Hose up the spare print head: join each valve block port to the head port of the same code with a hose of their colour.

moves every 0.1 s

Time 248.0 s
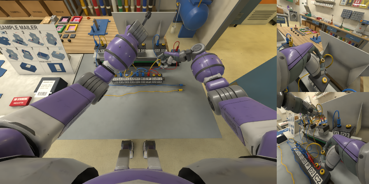C563 R532616357436568466453500588002t518535606i519559608m507545563r490543555e577577280 L499588394542568560582500443002t518465606i519441608m507455562r490457556e456575292 E500563

Rt500506498i500494497
Rt500505498i500495497 Lt500495497
hold
hold
hold
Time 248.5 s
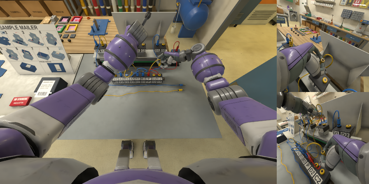C563 R532616357436569466453500588002t518535606i518559608m507545563r490543555e577577280 L498588394542568560582500443002t517465606i519441608m507455562r490457556e456575292 E500563

R502505489499500498500 L512504498501499499500e504499501
R504511480498500496500 L523508496502499498500e506496502
R505513479498500496500t500506497i501494497 L524510495502500498500e505496503
R504512484499500497500i501495497 L518511496501500498500e503496502
R502511491499500498500 L510511498e502499501
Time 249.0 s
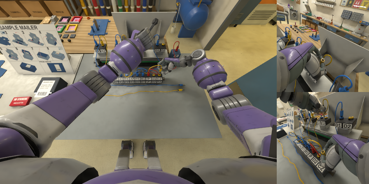C563 R534622349440572464453505588002t517535606i518559607m507545563r490543555e582581273 L508593393543565562583499444002t517465606i519441608m507455562r490457556e458573293 E500563

R500508497t501505498e502499498 L504508499500500499500e501500499
R500508499 L502509499e499500499
R500507500 L500508500e497499501
hold
R500503500t500506498i501494498
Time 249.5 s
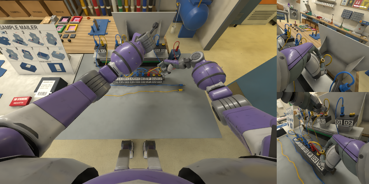C563 R534625349440572464453505588002t519535606i518558607m507545563r490543555e582581273 L508596392544565562582499443002t517465606i519441608m507455562r490457556e458573293 E500563

Rt499507497i501493497
Rt500508496i502492496
Rt500510495i502491495
Rt500511495i502490495
Rt500512494i502489494 Lt501493497i501507497
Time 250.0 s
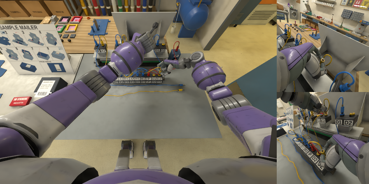C563 R534625349440572464453505588002t519535606i519558607m507545563r490543555e582581273 L508596392544565562582499443002t517465606i519441608m507455562r490457556e458573293 E500563

Lt501495498i501505498
Ri501489494
R501498500t500511495 Li501505497
R501495500
R501495499t501509496i501490495
